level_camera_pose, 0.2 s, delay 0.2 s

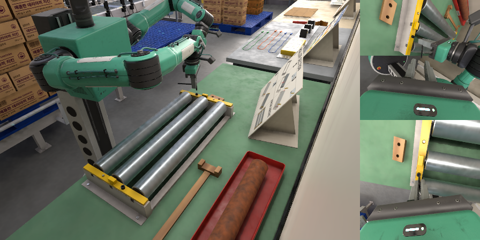R 35 550 1017, 5 100 9, -26 9 -96, 5. L 41 457 1120, -30 71 -64, -30 -71 -64, 24. Base. Camera 1517, -4 59 80, 100 6 0
R509638504505600509474509404005 L510614530470571436470429436024 B500500500

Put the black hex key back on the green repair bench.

R507628492524579556471561426001 L499613506470571436470430436024 B500500501
